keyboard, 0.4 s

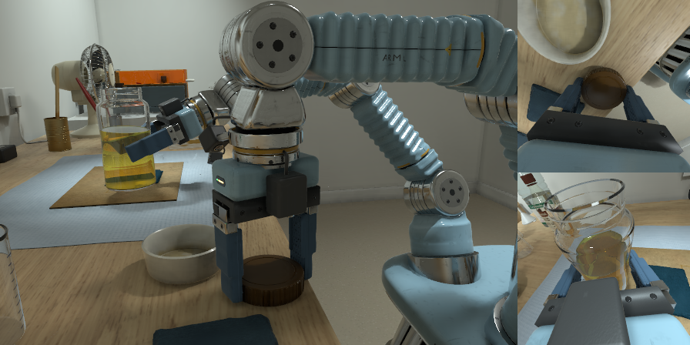R -231 129 692, -83 34 -43, -46 1 89, 86. L 5 205 372, 0 100 0, 87 0 50, 72. Camera 221, -1 25 97, 100 2 0

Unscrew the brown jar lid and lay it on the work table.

R> a5 x10 L> x10
